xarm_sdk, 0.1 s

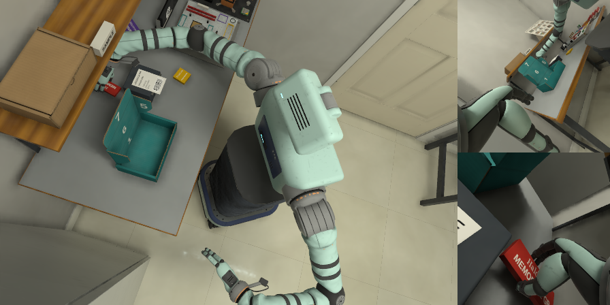R 592 -438 863, 15 -14 -98, 68 73 0, 40, tips 13 12 105, 18 64 105, 3 65 105. L 345 300 954, 26 -36 -89, -40 80 -44, 81, tips 13 11 103, 18 -89 104, 4 -89 106. Base. Camera 466 206 1961, -25 -24 -94, -95 25 19
right.set_servo_cartesian([591.7, -438.0, 863.5, -179.8, 11.8, 137.0])
right.set_gripper_position(423)
right.move_thumb(13.0, 11.8, 104.8)
right.move_index(18.2, 64.2, 105.5)
right.move_middle(3.3, 64.9, 105.2)
left.set_servo_cartesian([344.6, 300.3, 953.8, -153.7, 3.6, -151.6])
left.set_gripper_position(850)
left.move_thumb(12.6, 10.6, 103.2)
left.move_index(17.8, -88.6, 104.4)
left.move_middle(3.9, -89.0, 105.7)
base.move(0.0, 0.0, 0.0)

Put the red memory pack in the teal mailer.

right.set_servo_cartesian([598.9, -408.6, 870.2, -180.1, 11.9, 128.3])
right.set_gripper_position(265)
right.move_thumb(13.8, 24.7, 103.4)
right.move_index(17.9, 55.6, 104.3)
right.move_middle(3.3, 60.3, 104.2)
left.set_servo_cartesian([344.6, 300.4, 953.7, -153.7, 3.6, -151.5])
left.move_thumb(12.4, 10.4, 103.1)
left.move_index(17.8, -89.0, 104.5)
left.move_middle(3.9, -88.7, 105.8)
base.move(0.1, 0.0, 0.0)
